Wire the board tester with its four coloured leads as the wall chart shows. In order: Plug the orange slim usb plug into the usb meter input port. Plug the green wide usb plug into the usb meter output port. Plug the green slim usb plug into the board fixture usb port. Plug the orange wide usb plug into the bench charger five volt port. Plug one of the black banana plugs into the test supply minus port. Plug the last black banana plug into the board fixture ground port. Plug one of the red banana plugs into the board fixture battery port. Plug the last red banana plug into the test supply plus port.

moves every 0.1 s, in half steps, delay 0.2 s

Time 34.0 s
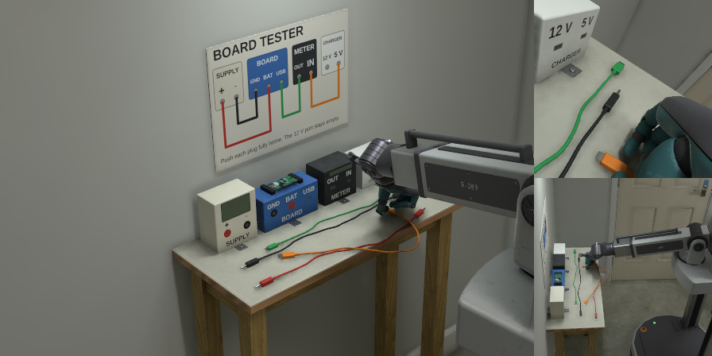C528 R569761696486598511576503565005t517530604i518565605m507536586r491531578l482532570e570704649

R499514502
R501516502
hold
R500506500
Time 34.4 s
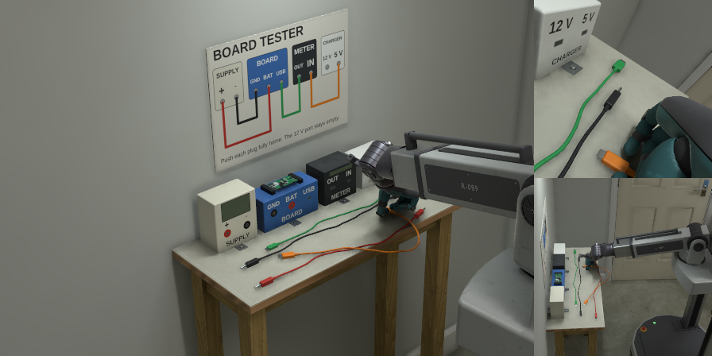C528 R569763697486598512576503565005t517530604i518565605m506537587r491531579l482532570e570706649

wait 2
R498506499t500503500i500498501
Rt500505500i500496500
R499506498
Ri500496500
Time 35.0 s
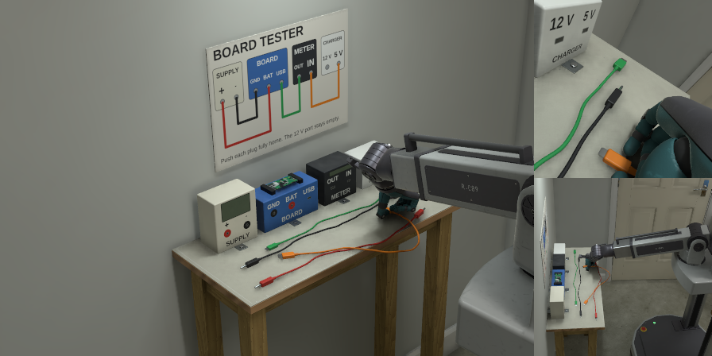C528 R569763696486598512576503565002t518533604i518563604m506537587r491531579l482532570e569706649

R500504500t500502500i501496500
Rt500499500i500500501
Rt500500499i500499499m500499499r500500498l501500500
Rt500503498i500497498m500498496r500499496l501500497
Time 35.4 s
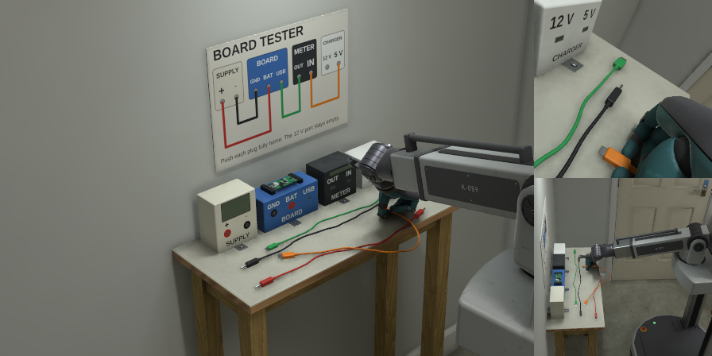C528 R569763696486598512576503565000t518535604i519559604m506537587r491531579l482532570e570706649

Rt500505498i500496498l502499496
Ri501496498m500498496r500499496
Rt500505498i501494498m500498496r500499496l502499496
Rm500498496r500499496l501499496
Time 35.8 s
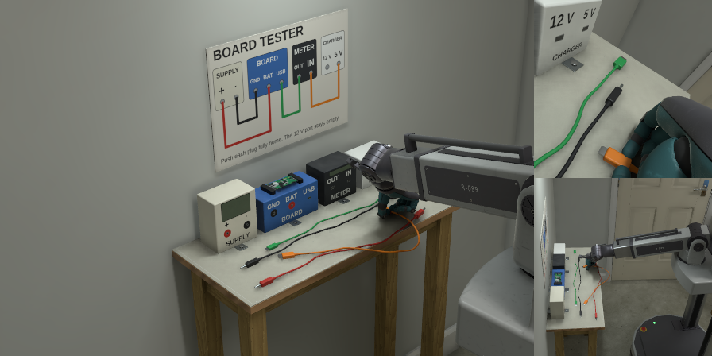C528 R569763696486598511576503565000t518536603i519559603m507535583r492530575l483531567e570706649

Rt500505498m500499496r500499496l501499496
Ri501494497m500499496r500499496l501499496
Rm500499496r500499496l501500497
R500496500m500499496r500499496
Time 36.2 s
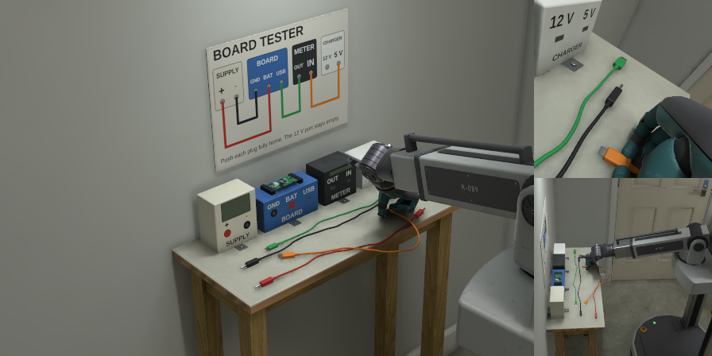C528 R569763696486598512576503565000t518536603i519559603m507533578r492529571l484530562e570706649

R498488501m500499496r500499496l500501499
R497484503t500504498i501495498m500500496r500499496l500501499
R494484508501502502500t500502499i500496499l500501499
R486488516505502505500t500501499i500497499m500501500r500501498l500501501
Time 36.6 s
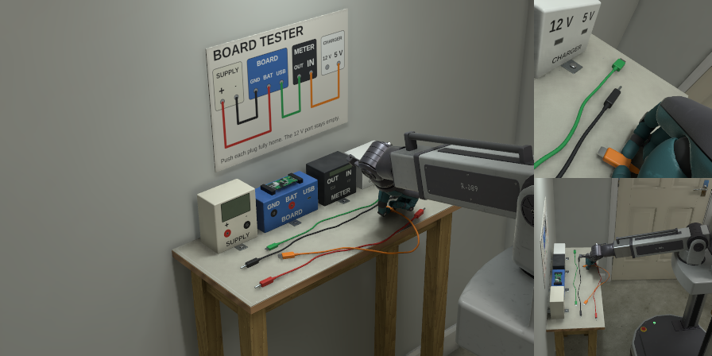C528 R569761696486598511576503565000t518536604i519559604m507532573r492528567l484530559e569705649

R478494525509504510500m500501502r500502500l500500503
R468498534512506513500i501496498m500501503
R460498542515506517500m500500503l500500503
R455500547514506515500
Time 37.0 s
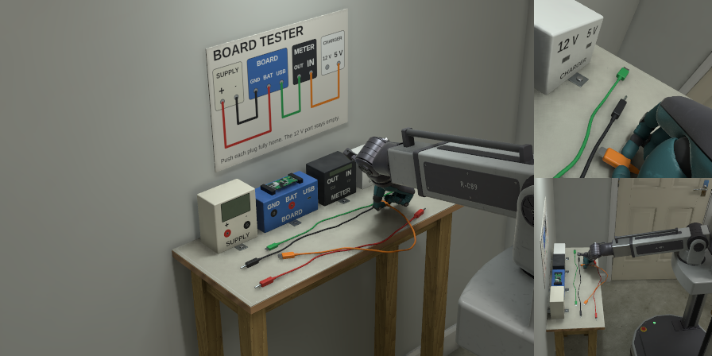C528 R564760701480596517578505563000t518536604i519559604m507533574r492529567l483531560e567704651

R458502544511504511500i501496497m500500501
R465504538506502509500t501503498i501495497m500500499l501500500
R476504527i501494497m500500498r499500497l501500499
R488502516t500501499i500497498
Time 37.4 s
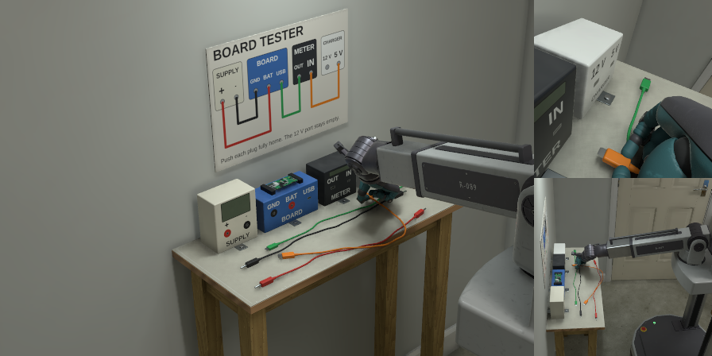C528 R555760710473593525579507561000t518536604i519559604m507533575r492530568l483531561e562706657

Rm500501500r499500499l501500501
Rm500500502
Rr500500501l501500503
R499502502
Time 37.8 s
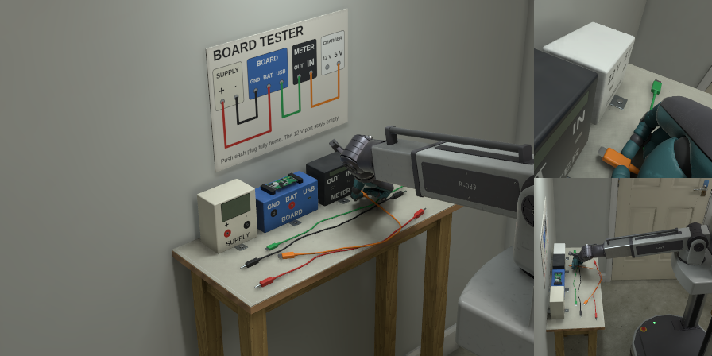C528 R554760712472592526579507561000t518536604i519559604m507533575r492530567l483531560e561706659

R496504507505502503500m500500502r500500501
R490506511508502506500m500501502l501501502
R491506513508500506500
R491504513505500505500l501501502
R492504510
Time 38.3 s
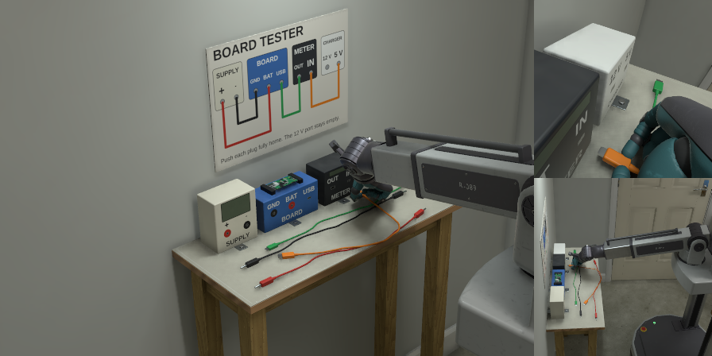C528 R552761714470591529579507561000t518536604i519559604m507533577r492530569l483531562e560708659

R494504508
R496504507
R496502507
R497504505
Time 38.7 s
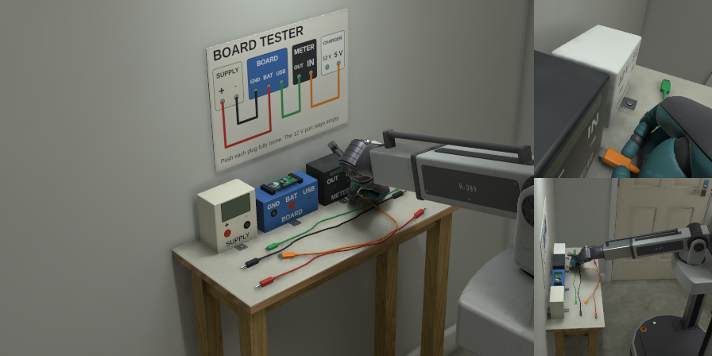C528 R551762716468590531579507561000t518536604i519559604m507534577r492530570l483531562e559709661

R497504505
R497506505
R495506505
R495506505
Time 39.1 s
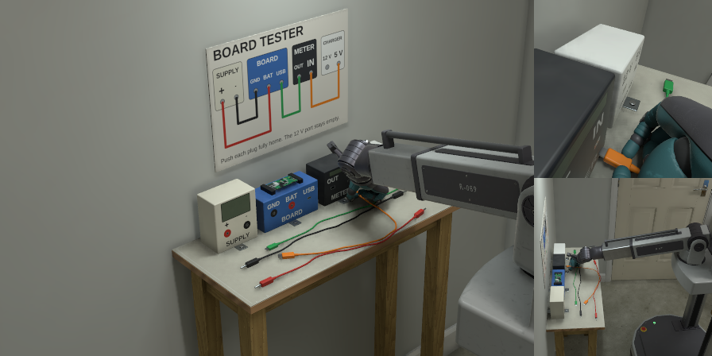C528 R550762716468590531579507561000t518536603i519559604m507534577r492530570l483531562e559710661

R497506505
R497506503
Ri501496498m500500499r500500498l501500500
R499504502500500500500
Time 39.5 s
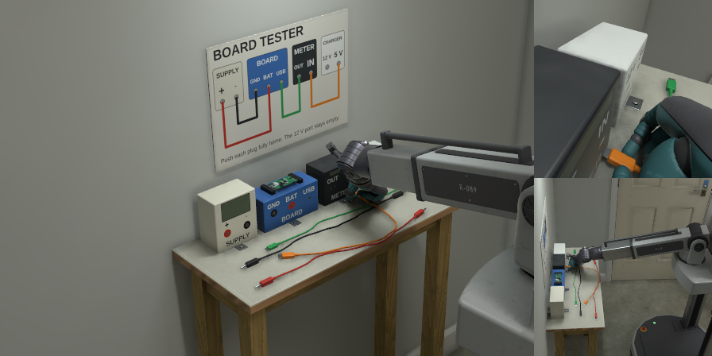C528 R550763717468590531579507561000t518536603i519559604m507534578r492530570l483531562e559710662

Rm500500498
hold
hold
hold
